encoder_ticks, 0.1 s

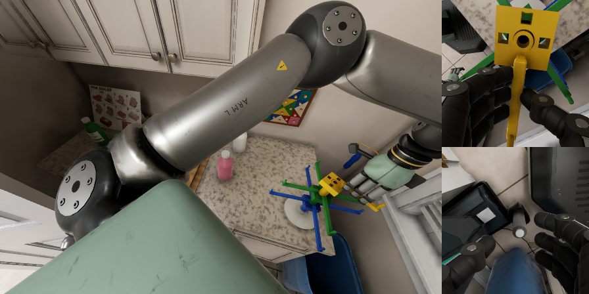R joints 12 30 -123 50 4 -18 27, 61 -327 558, -1 0 -100, 0 100 0, 40, tips 0 -30 145, 23 28 146, 0 28 146, -23 28 146. L joints 119 -14 -120 66 -68 45 -23, 540 -100 1241, -8 1 -100, 97 -22 -8, 6, tips 0 13 144, 23 -10 147, 0 -10 146, -23 -11 146. Torso joints 937. Base. Head 45 48. Camera 110 53 1662, 47 47 -74, 70 -71 0
2190,2386,648,2613,2097,1845,2355,40,0,-30,145,23,28,146,0,28,146,-23,28,146,3402,1894,678,2802,1274,2557,1785,6,0,13,144,23,-10,147,0,-10,146,-23,-11,146,937,0,0,2048,2556,2594

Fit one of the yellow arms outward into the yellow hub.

2190,2386,648,2613,2097,1845,2355,40,0,-30,145,23,28,146,0,28,146,-23,28,146,3395,1894,678,2803,1278,2550,1788,0,0,-11,132,23,4,141,0,4,140,-23,3,141,937,0,0,2048,2555,2594
